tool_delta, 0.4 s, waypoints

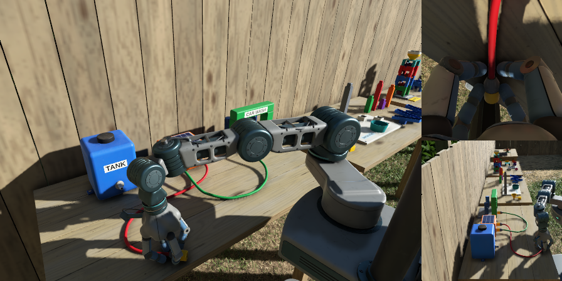R -109 608 503, 16 99 -2, 79 -11 61, 34, tips 0 -24 158, 24 0 158, 0 29 158, -29 0 158. Base. Camera 630, 0 45 89, 100 -1 0

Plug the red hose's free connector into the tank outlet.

R500500501500500500473t500537475i449500458m500446456r554500457 B500500500
